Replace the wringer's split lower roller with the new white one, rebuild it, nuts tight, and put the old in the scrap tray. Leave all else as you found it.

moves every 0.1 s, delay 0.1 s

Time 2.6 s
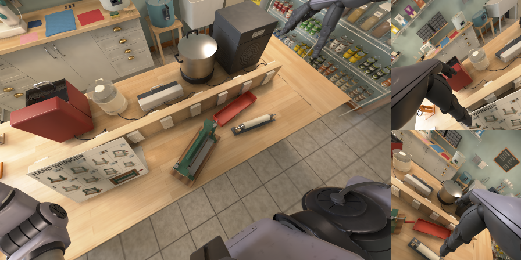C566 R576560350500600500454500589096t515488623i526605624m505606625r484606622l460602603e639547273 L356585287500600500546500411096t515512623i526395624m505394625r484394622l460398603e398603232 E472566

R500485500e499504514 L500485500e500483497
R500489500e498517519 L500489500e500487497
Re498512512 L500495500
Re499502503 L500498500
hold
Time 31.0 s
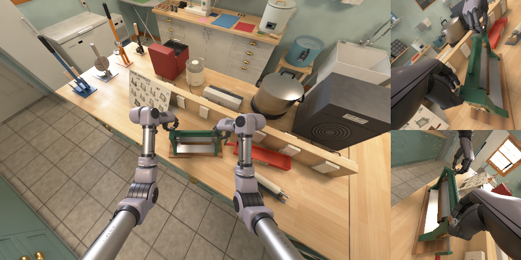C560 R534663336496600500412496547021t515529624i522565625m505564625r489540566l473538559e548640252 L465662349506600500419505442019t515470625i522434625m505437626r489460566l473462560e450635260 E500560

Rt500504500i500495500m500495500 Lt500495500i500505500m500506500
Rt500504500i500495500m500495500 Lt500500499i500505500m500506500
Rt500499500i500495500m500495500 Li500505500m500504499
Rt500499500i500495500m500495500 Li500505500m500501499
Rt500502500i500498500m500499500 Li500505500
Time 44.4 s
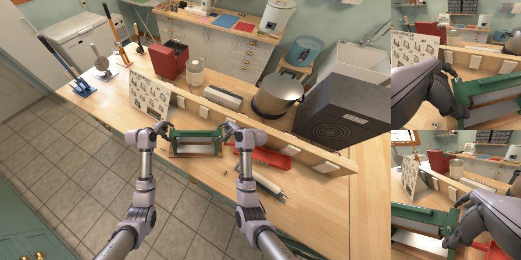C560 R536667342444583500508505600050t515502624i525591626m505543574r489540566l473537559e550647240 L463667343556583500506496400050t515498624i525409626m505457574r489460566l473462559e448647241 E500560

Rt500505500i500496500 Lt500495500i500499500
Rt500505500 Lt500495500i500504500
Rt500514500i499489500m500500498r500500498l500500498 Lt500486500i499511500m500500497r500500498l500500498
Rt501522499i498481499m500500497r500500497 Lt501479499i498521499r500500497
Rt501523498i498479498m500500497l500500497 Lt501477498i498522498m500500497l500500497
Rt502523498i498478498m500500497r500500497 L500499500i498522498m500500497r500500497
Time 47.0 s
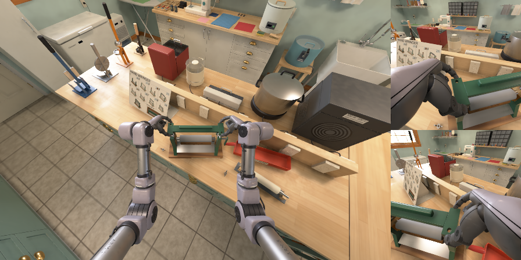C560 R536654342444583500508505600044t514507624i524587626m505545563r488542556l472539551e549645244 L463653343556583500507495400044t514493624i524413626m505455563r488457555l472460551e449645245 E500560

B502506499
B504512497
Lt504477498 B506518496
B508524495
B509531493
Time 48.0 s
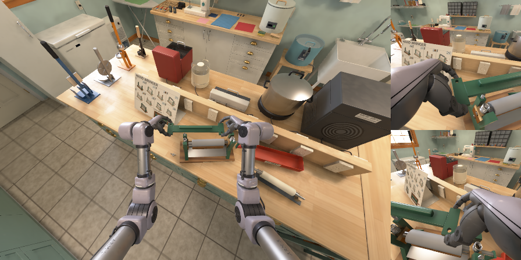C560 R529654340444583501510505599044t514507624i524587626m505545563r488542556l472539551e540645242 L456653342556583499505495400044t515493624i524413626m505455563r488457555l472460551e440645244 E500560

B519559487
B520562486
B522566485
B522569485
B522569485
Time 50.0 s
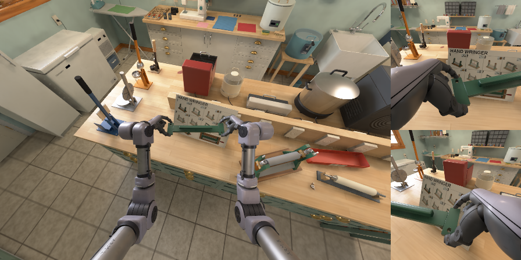C560 R536658338444583500508505600044t515507624i524587626m505545563r488542556l472540551e550649240 L463657339556583500507495400044t515493624i524413626m505455563r488457555l472460551e449649241 E500560

B508525495
B506518496
B504512497
B502506498
hold
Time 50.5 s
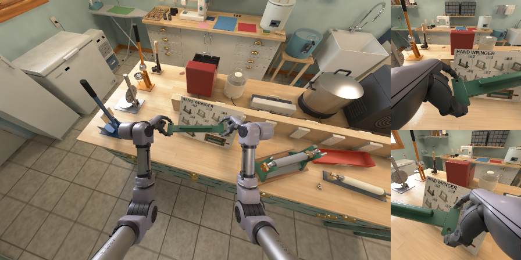C560 R535654340444583500507505600044t515507624i524587626m505545563r488542556l472540550e549645242 L462653340556583500507495400044t515493624i524413626m505455563r488457555l472460551e449645242 E500560

hold
hold
hold
R501508496500501500500 L501508499500501500500
R503517491500503500500 L502518498500503500500
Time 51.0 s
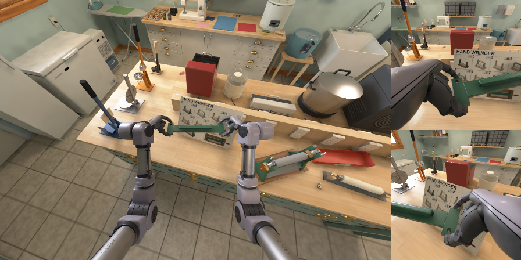C560 R536655339444583500507505600044t515507624i524587626m505545563r488542556l472540550e550645241 L462654340556583500507495400044t515493624i524413626m505455563r488457555l472460551e449645241 E500560

R504529484500504500500 L504529496500504500500
R504535482500505500500 L505535497500505500500
R505540479500506500500 L506540496500506500500
R506544477500507500500 L506544495500507500500
R506545477500507500500 L507545495500507499500
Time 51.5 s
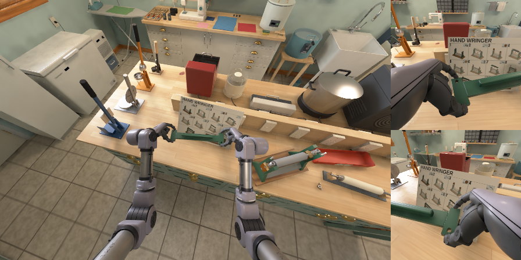C560 R538674329444583505517506598044t515507624i524587626m505545563r488542556l472540550e549652225 L465673337555583494497495400044t515493624i524413626m505455563r488457555l472460551e448647237 E500560

R506546477500507500500 L508546495500506499500
R506544477500507500500 L508545495500506500500
R506545477500507500500 L509545495500506500500
R505542481500506500500 L508543496501506500500
R504542484500505500500 L507542497501505500500
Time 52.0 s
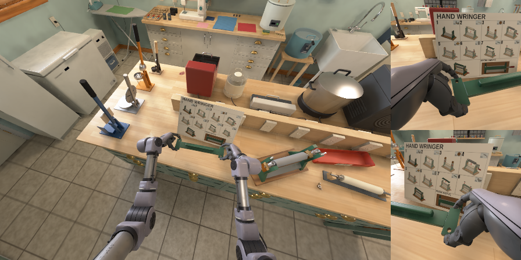C560 R541698318445583511529506596044t515507624i524587626m505545563r488542556l472540550e549654209 L470698335555582487485495401044t515493624i524413626m505455563r488457555l472460551e447647237 E500560

R503540488 L505540497500503500500
R502537493500502499500 L503536499
R501532498 L501532500500501501500
R500526500 L499525501
R500518501 L499517501
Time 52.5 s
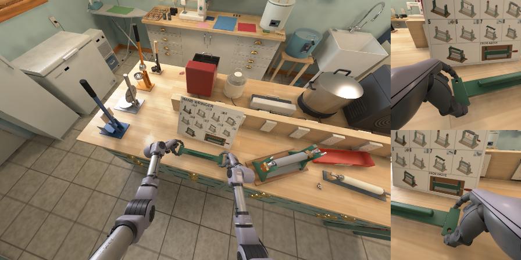C560 R542717314446583513532506594044t515507624i524587626m505545563r488542556l472540550e549654207 L471717333554583485481494402044t515493624i524413626m505455563r488457555l472460551e447644243 E500560

R501512500 L500512501
R501508500 L500508500
R501506500t502523498 L500506501
R500503501
hold
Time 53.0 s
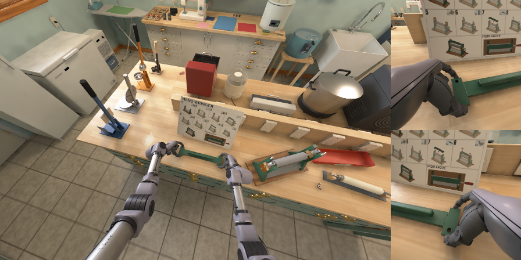C560 R542722314446583513532506594044t515507624i524587626m505545563r488542556l472540550e550654209 L471722334554583485481494402044t515493624i524413626m505455563r488457555l472460551e446642247 E500560

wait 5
L501499500
hold
hold
hold
Rt503517499i499484499 L500500501t503483499i498517499
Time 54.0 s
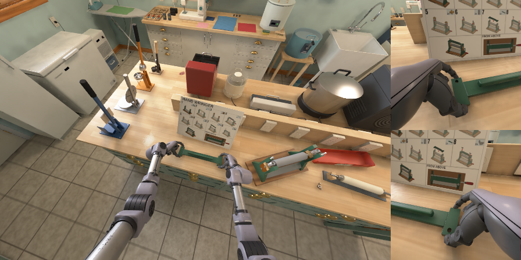C560 R542722314446583513533506594044t514507624i524587626m505545563r488542556l472540550e550654209 L472721333554583485482495402044t515493624i524413626m505455563r488457555l472460551e446642246 E500560

Rt501506500i500494500 Lt501494500i499506500
Rt500499500i500501500 Lt500501500i500499500
hold
Rt500499500i500501500 Lt500501500i500499500
R500500500
Rt500498500i500503500 Lt500502500i500497500
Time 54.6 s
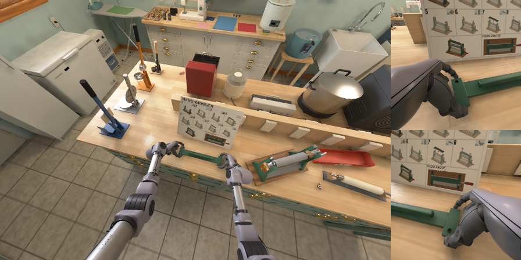C560 R542722314446583513532506594048t514504624i524590626m505545563r488542556l472540550e550654209 L472722334554583485481495402048t514496624i524410626m505455563r488457555l472460551e446642247 E500560

Rt501492500i501506500m500499503r500499503l500499503 Lt501507500i501494500m500501503r500501503l500501502
Rt501489500i501507500m500499507r500499505l501498505 Lt501511500i501492500m500502507r500501505l500502505
Rt501492500m500498507r500499505l501498506 Lt501508500m500502507r500501505l501502506
Rt500497500m500500506r500499506l500498505 Lt500503500i500498500m500501507r500501506l500501505
Rm500500505r500499505l500499504 Lm500500505r500501505l500501504
Rt500501500r500499504 Lr500501505
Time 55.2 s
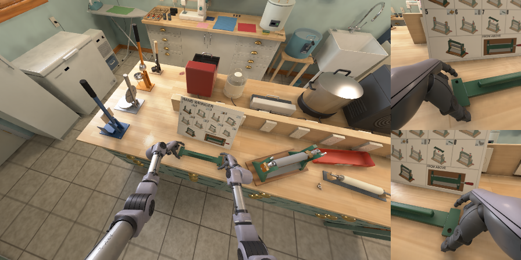C560 R542722314446583513532506594061t515494624i525597626m505543572r489541564l473537558e550654209 L472722334554583485481495402060t515505624i525403626m505457572r489459563l473462558e446642247 E500560

Rl500500502
hold
Lm500500501
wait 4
L500500499
hold
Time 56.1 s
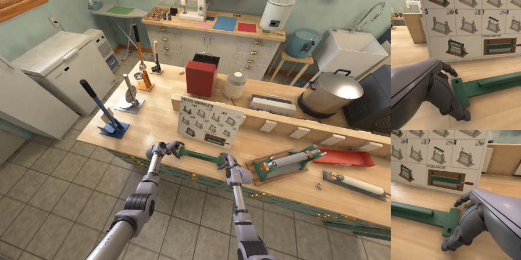C560 R542722314446583513532506594060t515495624i525597626m505543574r489540565l473537560e550654209 L472721334554583485481495402060t515505624i525403626m505457574r489460566l473463559e446642246 E500560

hold
hold
R500491500t500502500i500498500 L500493500t500499500i500501500
R500480500t500505500i499495500 L500485500t500495500i500505500
R499470501501498499500t500508500i499492500 L500478500t500492500i499508500
R499464503502496498500t500510500i499490500 L500472500501501500500t500490500i499510500
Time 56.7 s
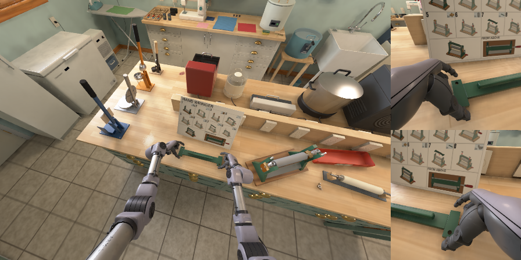C560 R542716314446583513532506595055t515499624i525594626m505543574r489540565l473537560e549654207 L472717333554583485481495402055t515502625i525406626m505457574r489460566l473463559e447644243 E500560

R498468506504491496500t500511500i499489500 L499470501503504502500t500489500i499510500
R496476509505486493500t500512500i499489500 L499471502505508504500t500489500i499511500
R496480511506484492500t500511500i499489500 L499472504507510505500t500489500i499511500
R496480511506484492500t500510500i499490500 L499476503508511506500t500490500i499511500
R497481509506485492500t500508500i499495500 L498478502508512506500t500491500i500505500
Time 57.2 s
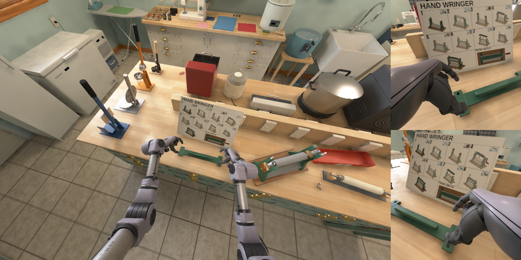C560 R541701319455589510509494599028t515516624i523576626m505543574r489540565l473537560e550654210 L470701335545588487469503405029t515484625i523424626m505457574r489460566l473463559e448646239 E500560

R496481510507485492500t500497500 L498478503508512506500t500498500
R496481510507484492500t500503499i499492498m500500499l500500499 L498477504508511506500t500498499i499507498m500500499r500500499
R496481510506484492500t500499500i500498500m500500501l500501500 L499478503508511506500t500501500i500502500m500499500r500501500
R497481509506484492500l500500501 L499478503508512506500r500501500
R496481510506484492500t501507499i500495499m500500499r500500499l500500499 L498478503508512507500t500493499i499505499m500500499r500500499l500500499
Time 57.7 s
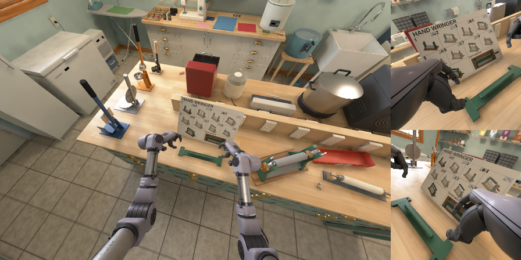C560 R539691324466593509479483596023t515519624i523570625m505543574r489540565l473538559e551653217 L469690336533594493449511415023t515481624i523429626m505456574r489460566l473463559e448646240 E500560

R496481510506484491500t500501500i500501500m500501500r500500501l500499500 L498477503508512507500t500499500i500499500m500501500r500499500l500499500
R496481510506485492500t500502500 L498478503508511506500t500499500i500499500
R496481509506485492500m500500501r500500501l500500501 L498478502508511506500m500500501r500500501l500500501
R496481509506484492500 L498478502508511506500
R496481510507484492500 L498478503508512506500
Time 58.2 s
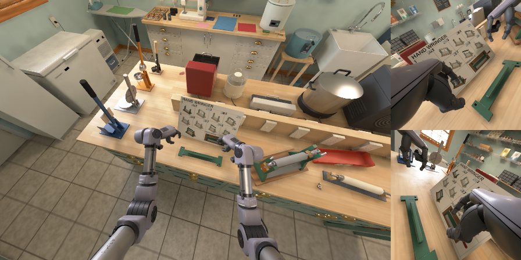C560 R538682328477597512452478585021t515521624i523571625m505544574r489540566l473537560e551652225 L468679338521598501432516428021t515479624i523429625m505457574r489460566l473462559e449644242 E500560

R496481509506484492500 L497479503508512506500
R496481509506485492500 L498478502508511507500
R496481509506485492500 L498479502507511507500
R496482509506484492500 L498479502507511506500
R496481510506484491500 L497478503508512506500
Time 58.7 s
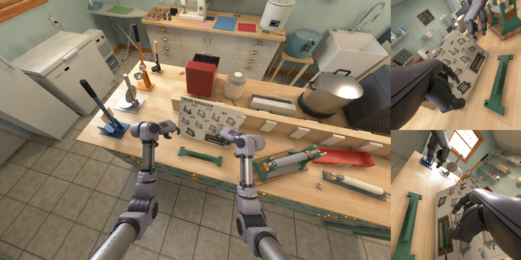C560 R536673333487598518427478565021t515521624i523571625m505543574r489540566l473537560e551648235 L466668339511599512417516446021t515479624i523429625m505457575r489460566l473463560e450642246 E500560

R497481509506484491500 L497478503508512506500
R497482508506484492500 L498478502508511506500
R497482509506485492500 L498478502508511506500
R496482509506485492500 L498480502508511507500
R496483508506486492500 L497482502507510506500
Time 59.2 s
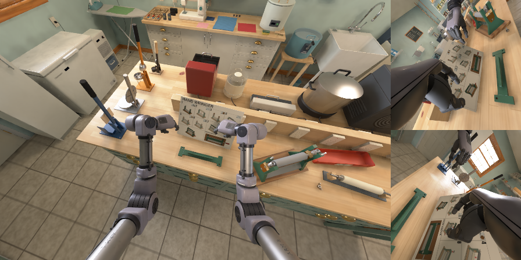C560 R534663339496596527409485539021t515521624i523571625m505543574r489540566l473537560e549643245 L465656341503597526406512467021t515479624i523429625m505457575r489460566l473463560e450640250 E500560

R497484508505487493500 L498484502506508505500
R497488506504490495500 L498488501504506503500
R499492504503493496500 L500492501503505502500
R499496501501496498500 L500496500
R500498501
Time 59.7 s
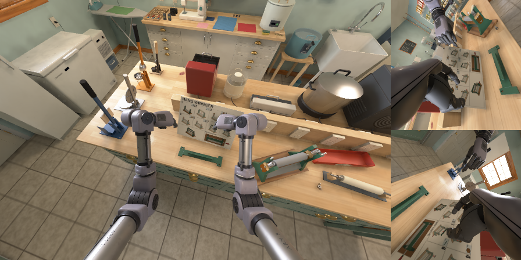C560 R533656342500594534402493519021t515521624i523571625m505543574r489540566l473537560e547640250 L464650342500594534402507480021t515479624i523429625m505457575r489460566l473463560e450638252 E500560

hold
L500500500
hold
B499497501
B497491502
B495484503
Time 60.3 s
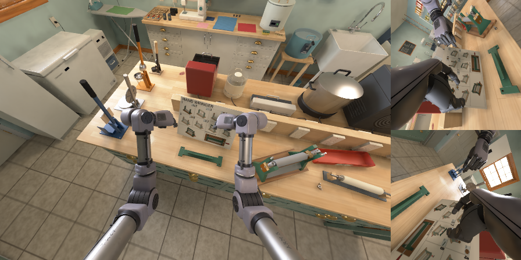C560 R533656342499594534402492519021t515521624i523571625m505543574r489540566l473537560e549640250 L464649342500594534402507480021t515479624i523429625m505457575r489460566l473463560e452638252 E500560

B493478505
B491472506
B490467507
B488461509
B486455510
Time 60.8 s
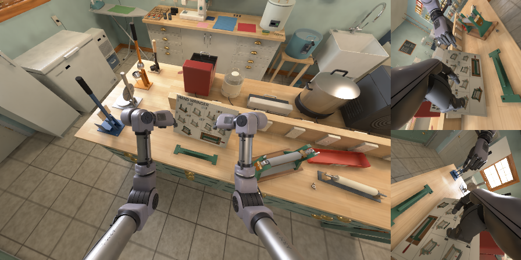C560 R540657344499594534402493518021t515521624i523571625m505543574r489540566l473537560e556641252 L471650343500594534403508479021t515479624i523429625m505457575r489460566l473463560e459639253 E500560

B484450511
B483446512
B482442513
L500500500 B481437514
B481435514
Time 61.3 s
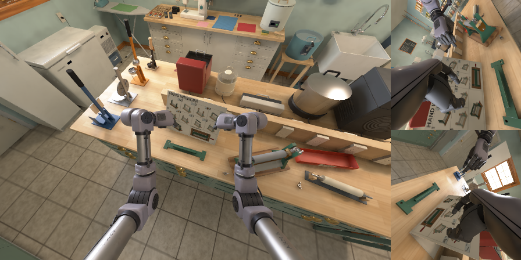C560 R545657341499594534402493517021t515521624i523571625m505543574r489540566l473537560e564641249 L476650340500594534403508478021t515479624i523429625m505457575r489460566l473463560e467639249 E500560

B480433515
B479431515
B478430515
B478429516
B478428516
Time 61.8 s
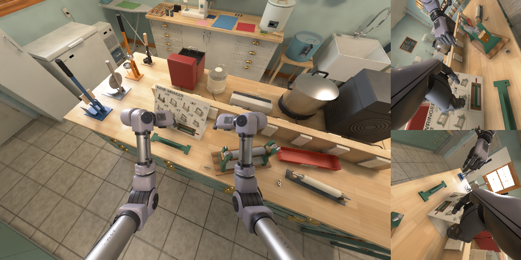C560 R543655341499594534402493518021t515521624i523571625m505543574r489540566l473537560e558638250 L473648341500594534403508479021t515479624i523429625m505457575r489460566l473463560e461637251 E500560

B479429516
B479430516
B479431515
B479434514
B481437514
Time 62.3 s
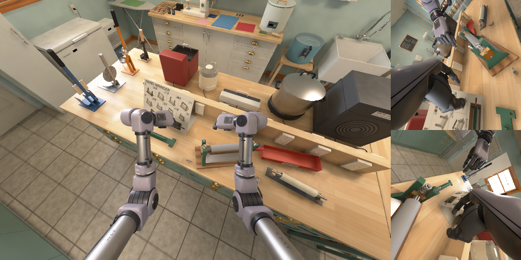C560 R548652341499594534402493518021t515521624i523571625m505543574r489540566l473537560e563636250 L478646340500594534403508479021t515479624i523429625m505457575r489460566l473463560e466635250 E500560

B482439514
B483443513
B484448511
B484451511
B486457509
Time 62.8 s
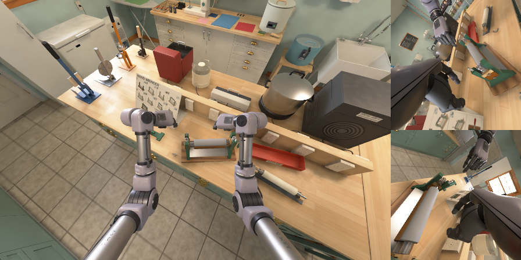C560 R539657342499594534402493518021t515521624i523571625m505543574r489540566l473537560e557641250 L470650341500594534402508479021t515479624i523429625m505457575r489460566l473463560e459639250 E500560

B488463508
B490467507
B492474506
B494480505
B496486503
